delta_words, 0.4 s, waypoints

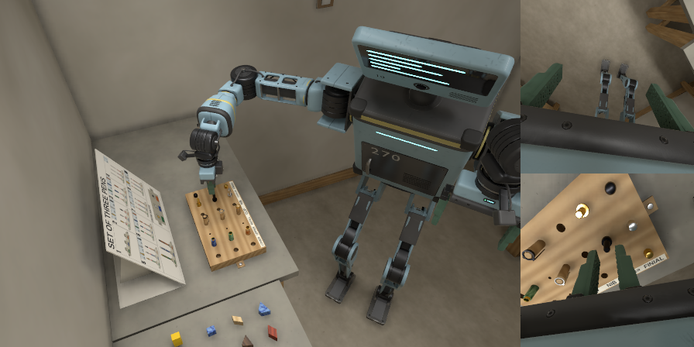R -187 895 888, 0 100 1, -1 -1 100, 22. L 395 576 444, 0 100 0, -85 0 53, 110. Base. Camera 988, -1 68 73, 100 2 0

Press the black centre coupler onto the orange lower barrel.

R right 1 down 9 near 1 tipaway 0 L away 1 B500500500
